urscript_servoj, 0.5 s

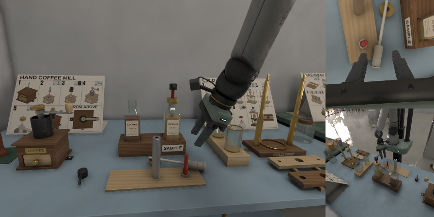R joints -34 8 -34 139 59 28 -139, 423 85 128, 29 34 -90, 96 -7 29, 44. Torso joints 441. Base. Camera -52 257 337, 96 -13 -25, -13 -99 3
servoj([-0.5926, 0.1450, -0.5892, 2.4197, 1.0219, 0.4935, -2.4294])
rq_move(154)
set_torso([0.441])
set_base([0.000, 0.000, 0.0000])

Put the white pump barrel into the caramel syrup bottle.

servoj([-0.3441, 0.4469, -0.6086, 2.3500, 1.2778, 0.8286, -2.6039])
